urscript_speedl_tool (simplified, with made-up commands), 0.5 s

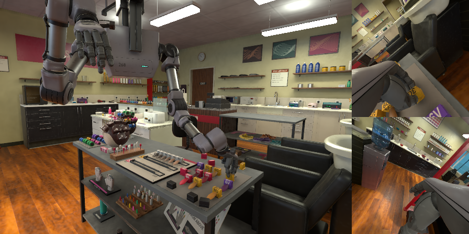R -204 -73 540, 14 99 0, 48 -7 -88, 96, tips 15 -12 123, 26 105 124, 5 106 125, -16 106 122, -40 102 103. L 273 386 878, 1 100 1, -75 1 -66, 13, tips 15 -30 124, 21 -58 125, 5 -58 125, -11 -40 66, -27 -38 59. Base. Camera 431, 0 13 99, 100 -1 0

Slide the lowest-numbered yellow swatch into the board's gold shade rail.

right: speedl(in_tool([0.000, 0.000, 0.000, 0.00, 0.00, 0.00]), a=5)
right: rq_move(0)
right: set_thumb([0.000, 0.000, 0.000])
right: set_index([0.000, 0.000, 0.000])
right: set_middle([0.000, 0.000, 0.000])
right: set_ring([0.000, 0.000, 0.000])
right: set_little([0.000, 0.000, 0.000])
left: speedl(in_tool([-0.058, 0.043, -0.087, 0.10, 0.01, 1.13]), a=5)
left: rq_move(255)
left: set_thumb([0.002, -0.021, -0.009])
left: set_index([-0.002, 0.013, -0.005])
left: set_middle([0.000, 0.012, -0.006])
left: set_ring([0.000, 0.000, -0.007])
left: set_little([0.000, 0.000, -0.006])
set_base([0.000, 0.000, 0.000])
